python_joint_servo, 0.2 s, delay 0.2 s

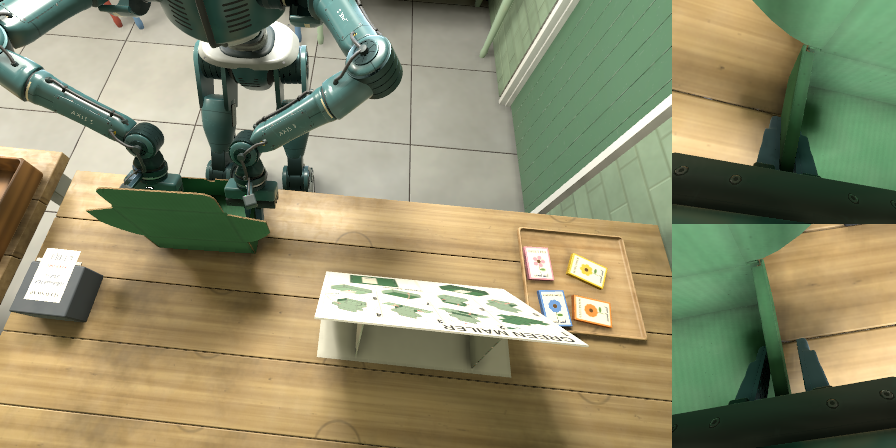R joints 98 26 -123 105 58 -63 90, 505 -122 25, 46 -9 -89, 1 -99 11, 30. L joints 98 28 -122 105 58 -57 91, 510 113 26, 46 0 -89, -1 -100 0, 9. Torso joints 335. Base. Camera 847 316 829, -40 -1 -91, -6 100 2
right.servo_j([1.706, 0.462, -2.139, 1.839, 1.013, -1.102, 1.572])
right.gripper.move(0.030)
left.servo_j([1.708, 0.491, -2.137, 1.835, 1.009, -0.999, 1.593])
left.gripper.move(0.009)
torso.move(0.335)
base.move(0.000, 0.000, 0.000)

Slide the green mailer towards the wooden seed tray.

right.servo_j([1.773, 0.487, -2.100, 1.838, 1.207, -1.106, 1.470])
right.gripper.move(0.028)
left.servo_j([1.705, 0.493, -2.140, 1.843, 0.990, -0.994, 1.599])
left.gripper.move(0.000)
torso.move(0.334)
